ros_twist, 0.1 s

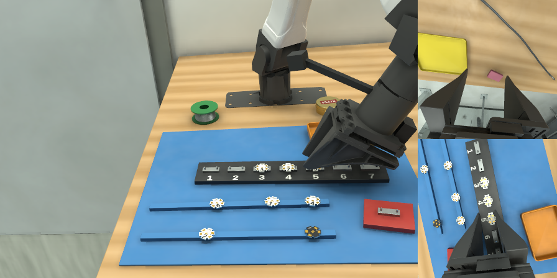R 329 -259 859, -3 -50 -86, -100 6 0, 29. L 398 297 948, 3 -1 -100, 8 100 -1, 75. Camera 885 -318 1240, -84 -13 -52, -9 99 -11

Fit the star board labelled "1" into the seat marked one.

right_twist: {linear: {x: 0.106, y: -0.106, z: 0.025}, angular: {x: 0.03, y: 0.01, z: -0.57}}
right_gripper: {position: 0.029}
left_twist: {linear: {x: 0.000, y: 0.000, z: 0.000}, angular: {x: 0.00, y: 0.00, z: 0.00}}
left_gripper: {position: 0.075}
